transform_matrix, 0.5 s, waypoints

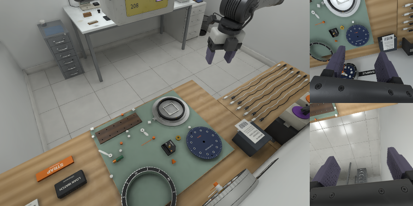R 162 -603 525, 0 0 -100, 0 -100 0, 94. L 450 68 410, 0 0 -100, 46 89 0, 60. Base. Camera 736 -409 756, -52 37 -77, 56 83 2
right matrix: 1.000 -0.001 0.001 0.162 -0.001 -1.000 0.000 -0.603 0.001 0.000 -1.000 0.525; gripper: 0.094
left matrix: -0.889 0.459 0.002 0.450 0.459 0.889 -0.003 0.068 -0.003 -0.001 -1.000 0.410; gripper: 0.060
base: 0.000 0.000 0.000

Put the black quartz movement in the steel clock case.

left matrix: -0.495 0.869 0.001 0.450 0.869 0.495 0.003 0.171 0.002 0.002 -1.000 0.284
